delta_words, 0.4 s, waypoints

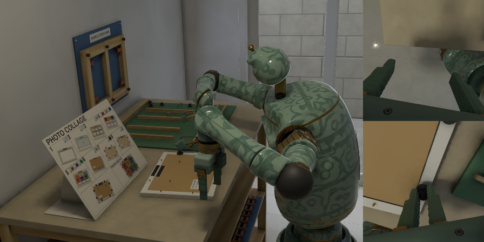R 58 745 1700, 1 100 0, -33 0 94, 13. L 47 660 1215, -1 100 0, 47 0 88, 86. Base. Camera 791, -2 35 94, 100 6 0

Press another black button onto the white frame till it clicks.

R left 1 down 11 near 1 tipaway 0 close 13 L right 0 B500500500
